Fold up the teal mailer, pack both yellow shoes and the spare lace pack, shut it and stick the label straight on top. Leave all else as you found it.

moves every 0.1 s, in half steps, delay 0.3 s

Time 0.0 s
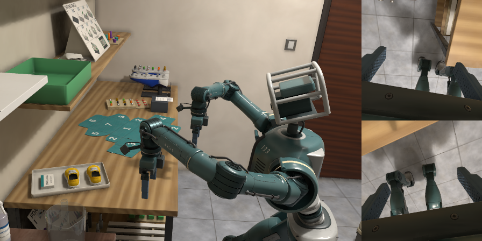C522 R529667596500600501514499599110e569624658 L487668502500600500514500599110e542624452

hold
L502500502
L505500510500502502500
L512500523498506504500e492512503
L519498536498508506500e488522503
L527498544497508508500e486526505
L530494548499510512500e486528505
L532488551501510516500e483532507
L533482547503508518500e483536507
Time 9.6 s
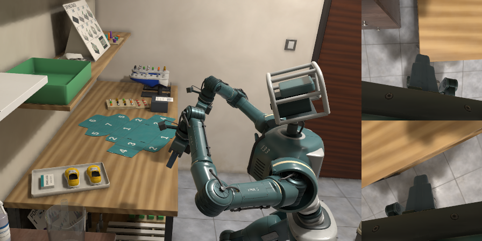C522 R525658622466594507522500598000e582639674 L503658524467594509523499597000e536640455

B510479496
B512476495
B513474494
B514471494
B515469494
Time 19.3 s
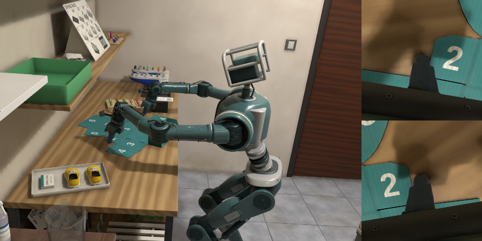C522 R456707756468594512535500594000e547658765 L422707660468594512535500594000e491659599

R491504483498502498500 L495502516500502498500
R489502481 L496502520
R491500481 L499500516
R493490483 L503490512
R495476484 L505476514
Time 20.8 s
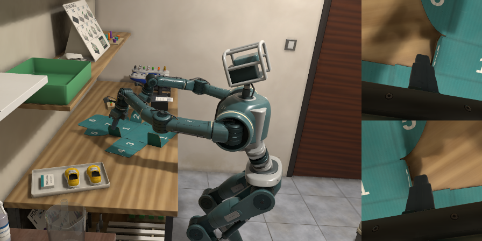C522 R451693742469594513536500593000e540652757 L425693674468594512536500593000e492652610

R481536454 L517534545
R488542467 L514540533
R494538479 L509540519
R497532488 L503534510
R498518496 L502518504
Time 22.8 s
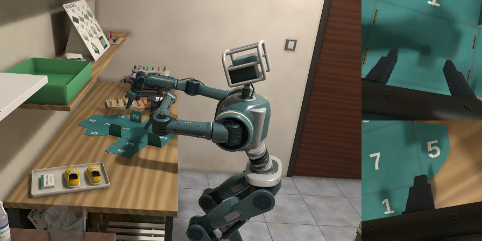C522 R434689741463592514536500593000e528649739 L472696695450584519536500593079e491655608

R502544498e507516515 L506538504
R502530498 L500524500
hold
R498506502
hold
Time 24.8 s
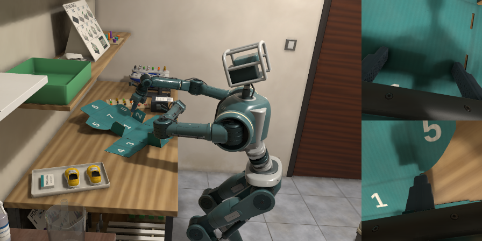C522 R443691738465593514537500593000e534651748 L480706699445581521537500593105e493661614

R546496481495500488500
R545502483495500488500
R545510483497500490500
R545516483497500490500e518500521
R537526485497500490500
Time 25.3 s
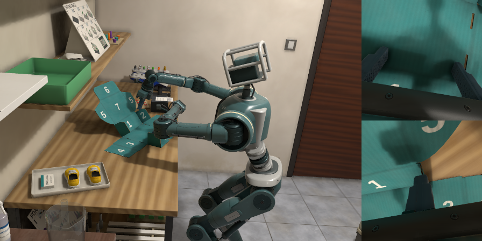C522 R454685734471595511537500593000e537648754 L480706699445581521537500593105e493662614

R527532490
R516532495498498494500
hold
hold
hold
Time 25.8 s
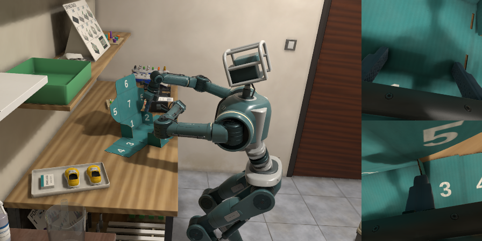C522 R464687729476597510537500593000e541648758 L480706699445581522537500593105e493661614

L487504487495502488500
L478490474490504477500
L467486465488502471500e492482469
L467492465488502469500e494480475
L467498463488500469500e496488480
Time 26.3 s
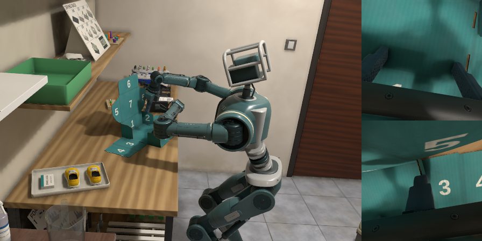C522 R464687729477597509537500593000e542649759 L479705697450584520538500593105e493661614

L469498463486500469500e499498492
L469500463486500469500e500500496
L469504463486500469500e500494502
L471504460486500469500
L473502460488500471500
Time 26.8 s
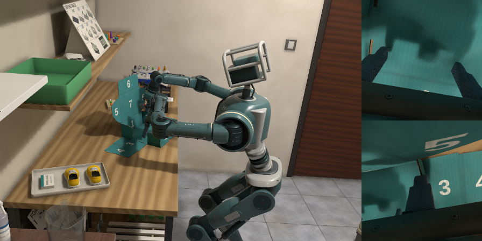C522 R464687729477597509537500593000e541649759 L470703687477597510539500592105e491658608

L471502460488500471500
L473504460486500469500
L473506460486500469500
L475508462488500473500
L484518477491500483500
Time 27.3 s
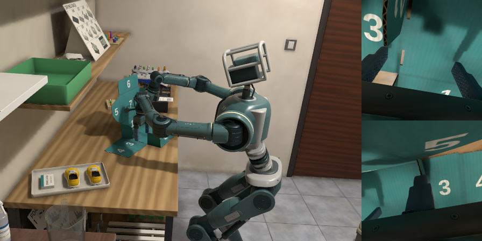C522 R464687729477597509537500593000e541649759 L463703675506600498539500592105e492657609

L495528492
L498532500
L498534500
L498532500
R492522503 L498532500
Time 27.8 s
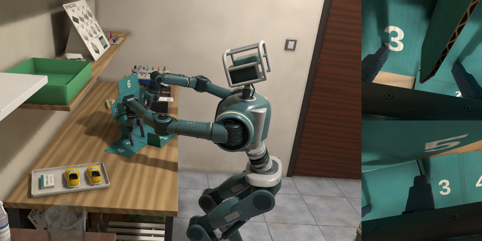C522 R465687729477597509537500593000e541649759 L459706669522597491539500592105e493658615

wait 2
R512494495502502506528
R537472487505502512500
R560468477508502521500 L500532498
R577486470510502525518
R585502466510500525500e547496538
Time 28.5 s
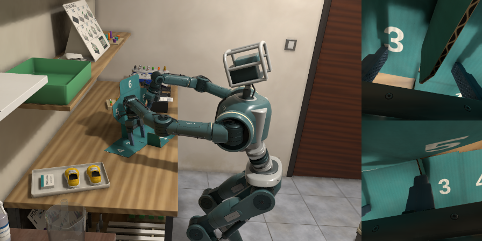C522 R466686728476597510537500593000e543649760 L459707669520598491539500592105e493658614

R585510464508500521500 L502532498
R583524466507502515500
R581536468505502510494
R570544471505500510500
R554550478505500512500 L504532496
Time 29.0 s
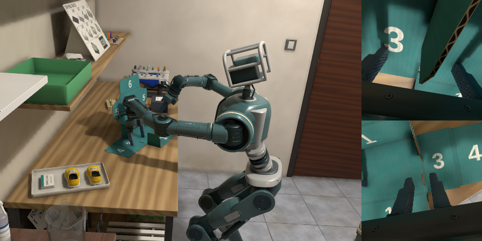C522 R488682720455587518538500592026e554648770 L459707669520598491539500592105e493659614

R535554485505500514500
R521550492507500515500
R508530497505500508500
R500512498
hold
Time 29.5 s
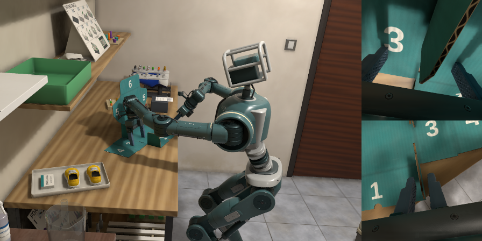C522 R506694713444579523539500592020e557654772 L459707669520598491539500592105e492659614

hold
hold
hold
R494502502
hold
hold
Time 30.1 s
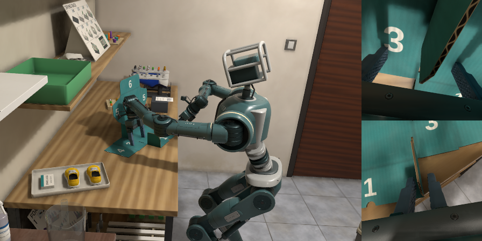C522 R507698712441577525539500592020e556657771 L459707669520598491539500592105e493659614

hold
R496504500500500500495
hold
hold
R498502500498500500495
hold
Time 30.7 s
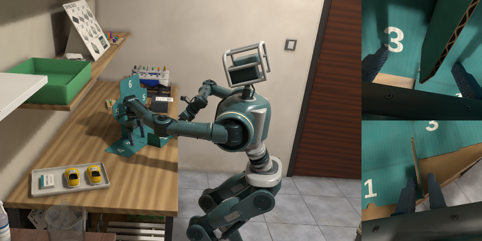C522 R506698712441576525539500592015e556657771 L459707669520598491539500592105e493659614

R494500502500500498497
R486492505495500486500 L506532496
R477482510490500471497e504472504
R469478514487502465500
R467478516486502467500 L506532494
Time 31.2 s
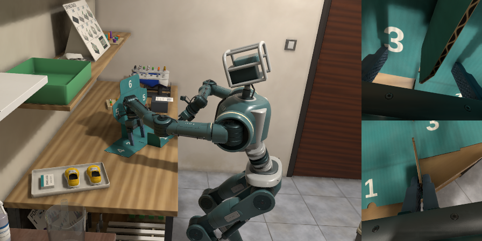C522 R506697712442578524539500592005e556657771 L459707669520598491539500592105e493659614

R463480515486500469500
R459484515488500469500 L507532492496502494500
R457490517488502469505
R455496517488502469500
R455504517488502471500
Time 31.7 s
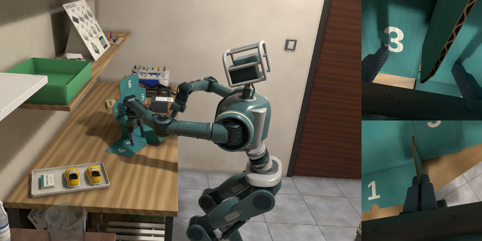C522 R499693715471595512538500592002e556652771 L459707669520598492538500593105e493658614

R455512515486502471500
R457520515486502469500
R459528513488502467500
R463536511488502467500e459504457 Le502516498
R469540510488502469500e461496457 Le502516498
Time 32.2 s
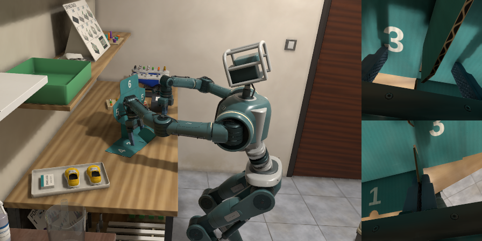C522 R489692719501600499538501593003e548652765 L459707669520598492538500593105e493658614

R482532505494502479500e474498470
Re491504489
R498518498500502500500
hold
hold
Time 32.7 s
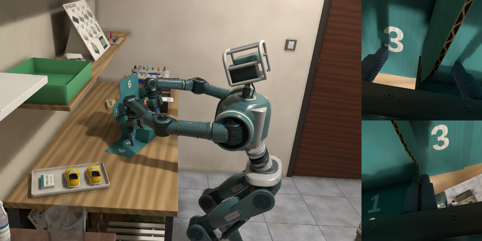C522 R482696722526596489538500592003e538651754 L459707669521598492538500593105e493658614

R494522500
R490526501
hold
R496518498
hold
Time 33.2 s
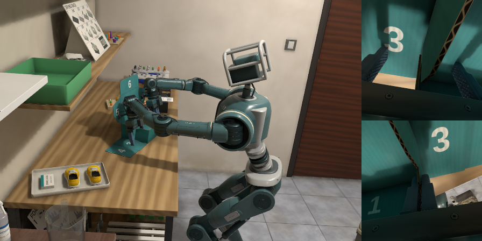C522 R481697722525596489539500592003e537651754 L459707669520598492538500593105e493658614

hold
L502526496498500494460
L500522498498498494460
L496516500498496496460
L496514502498496496460
L496512500498496494460
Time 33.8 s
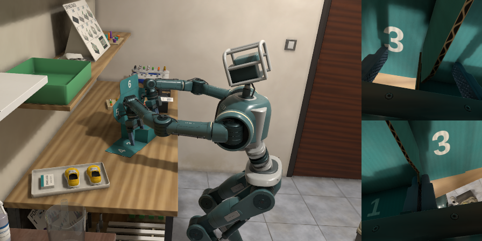C522 R481697723525596489539500592002e537652753 L459707669521597492538500593105e493658614

L498512498498498494460
L500514498498498496460
L500514498498498496460
L500514498498500494460
L500514496496500494460
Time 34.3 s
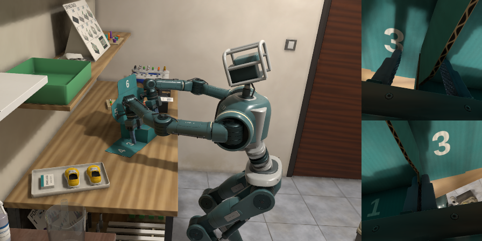C522 R481697723525596489539500592002e537652753 L458706669521597492536500593060e493658615

L502514498496498496467
L502514498
L502514498498500494500
hold
hold
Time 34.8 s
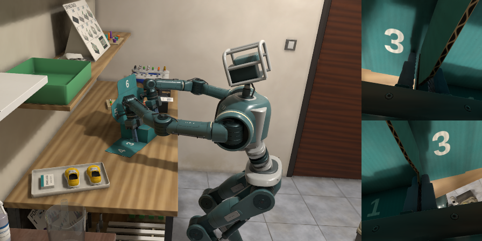C522 R481697723525596489539500592002e537652753 L458706669521598492536500593015e493658615

R498502500
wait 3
R498502500500500500513
hold
L500514496
hold
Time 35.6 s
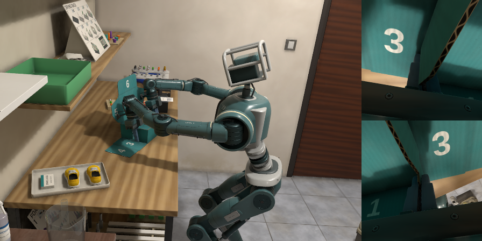C522 R481697723525596489539500592002e537652753 L458706669521598492536500593002e493658615

R498488502
R500454504500500502500e502462502
R501432516503498508484e517440513
R501446544509498519500e534450533
R501470568512498527500
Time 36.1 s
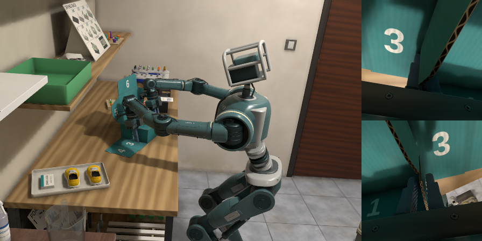C522 R481696723525596489539500592015e537651753 L458706669521598492536500593002e493658615

R500482578512498531500
R502490582512498533500
R507500591512498529500
R515512595510498523500
R521528594505498514500
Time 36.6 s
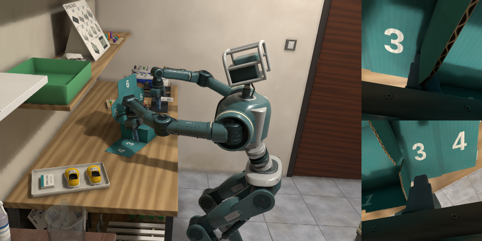C522 R481683736506600497537500593000e547641763 L458706669521598492536500593002e493658615

R525542588502498506500e562516535
R526556580
R521568564
R511584535
R501580510
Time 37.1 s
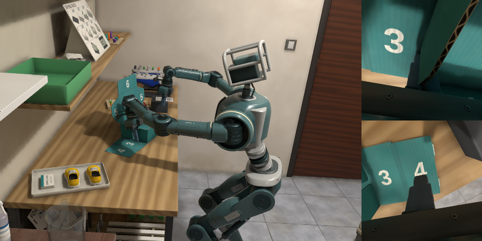C522 R487688761487599504535500594000e566645776 L458706669521598492536500593002e493658615

R498556500
R498530498
R498514498
hold
hold
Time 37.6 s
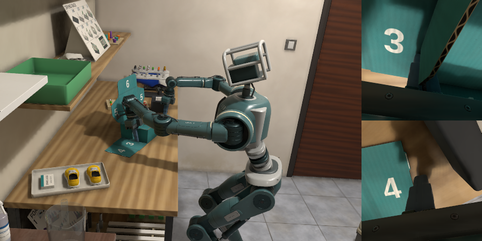C522 R490707770487599505535500594000e571652779 L458706669521598492536500593002e493658615

R497506490500502500500
R493504481
R494502477496500500500
R493498483492500501500
R493490485483498507500
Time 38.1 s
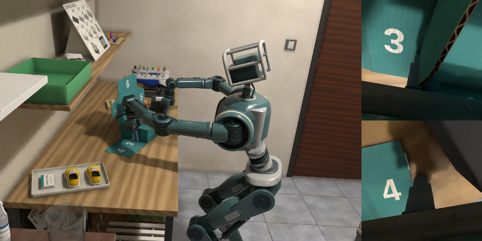C522 R490708769487599506536500593000e571652779 L458706669521598492536500593002e493658615

R493480487475498510500 L504514500
R493476485467500512500
R491472481465500513500
R488468471467498514500e516498505 Le503508510
R485466463467498512500
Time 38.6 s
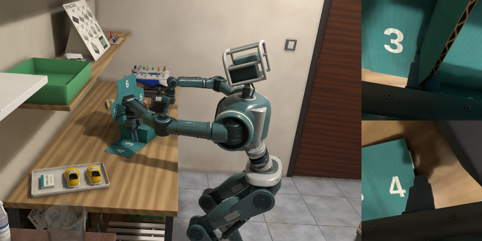C522 R489705767482598493536513592000e572653780 L458706669520598492536500593002e493658615

R482464452471498510500
R478464444475498508500
R480458448484498505500
R482454452492500501540
R482452452498500500540
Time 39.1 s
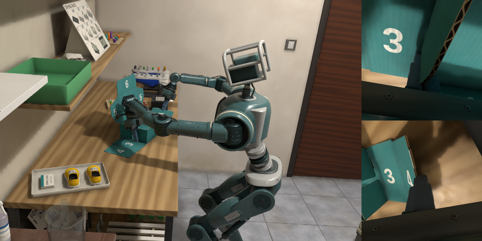C522 R486696760472590467533542585000e576653781 L457706669520598492536500593002e493658615

R480456448500500500540
R476470442500500500540
R475484438498500500540e467486485
R475498438498500500540
R477510438500500500533
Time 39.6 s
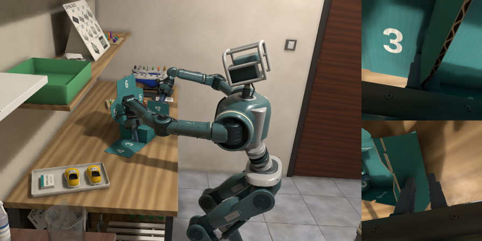C522 R481683746470588462532546583025e571650779 L458706669520598492536500593002e493658615

R478520442
R478522446500498500509
R482520452502498498500
R485520461508500497490
R486520469512500495500
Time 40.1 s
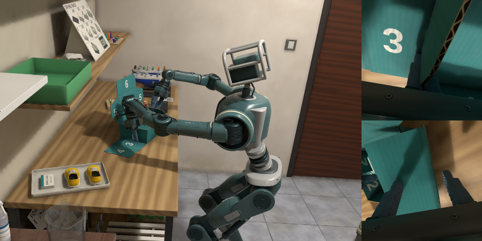C522 R474684729470587462532547582070e562649775 L458706669520598492536500593002e493658615

R488518477519500493500e468480475
R491516489527500492500
R494516498533500492500
R496516502535502491500
R496516504535502491492
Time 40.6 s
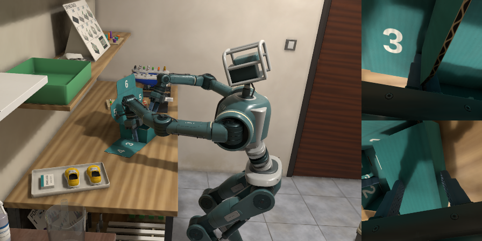C522 R471689720474592472534535587060e553647769 L458706669521598492536500593002e493658615

R492522505530500496500
R489528511526500504484
R487532513519502510500
R485532513513500511491
R485532515507500511500
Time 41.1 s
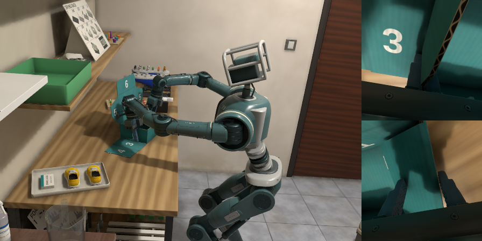C522 R470693721479598502535506593049e544642761 L458706669520598492536500593002e493658615

R485534513503500512500
R485532513503500512500
R485528513503500510473
R491518513504500506500
R499506514
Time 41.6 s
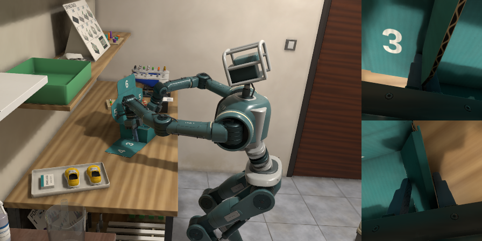C522 R466700724469594512536500593036e544644761 L458706669521598492536500593002e493658615

R503504516e508494507
R503504512
R501504510
R501504510
R501504508500502498495
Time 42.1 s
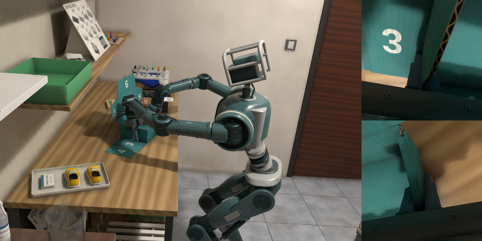C522 R465702727464593513535500594010e546645763 L458706669521598492536500593002e493658615

R501504508500502498495
R501504508500502498495
hold
hold
hold
R500510504500504500508 L504516496498500494508
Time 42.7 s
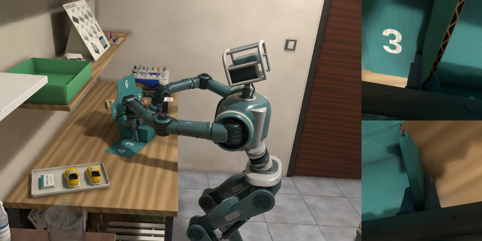C522 R466702727464593513534500594009e546645763 L458706669521598492536500593002e493658615

R498516502 L504520496
R498522500 L504522496
R498526500500502498508 L504526498
R498528500 L504528498498500494508
R498528502 L504530496
R498532502
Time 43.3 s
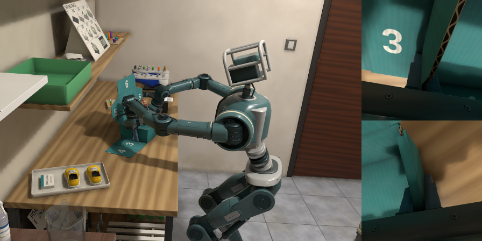C522 R466704727464592513535500594010e546646763 L458707669521598492536500593003e493658615

R498536502
R498540502
R498544502
R496546502
hold
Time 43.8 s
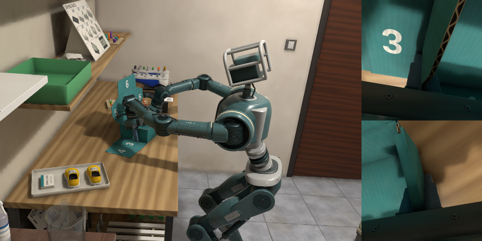C522 R466705727465593513536500593010e546647763 L458707669520598493536500593003e493658615

hold
R496544502
hold
R496544502500500500505 L504530496497498492525
R496540502 L502524496496498494500
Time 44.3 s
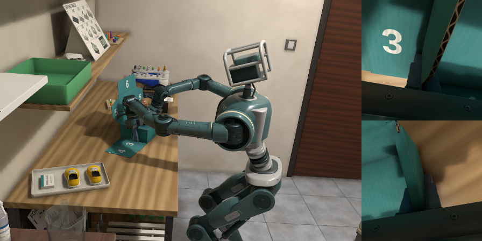C522 R466705727465593513536500593010e545647763 L458707669520598493536500593003e493658615

R496532502 L500518496498496496500
R496524502 L497510492498494498500
R496516502 L493502489498494502500
R496514502 L494470494501496510500
L496430498507498519500
